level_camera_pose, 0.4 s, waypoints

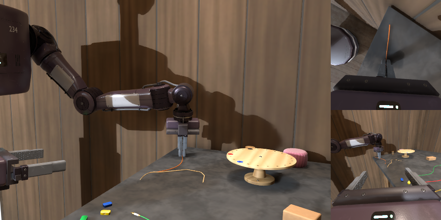R -250 191 603, 74 8 67, 68 -1 -74, 110. L 60 288 993, 0 100 9, 100 0 -2, 2. Camera 1101, 0 14 99, 100 0 0
R438548401574508567568499426110 L515572498500600509600500498002

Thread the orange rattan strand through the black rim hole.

L515567496502600507600498502004
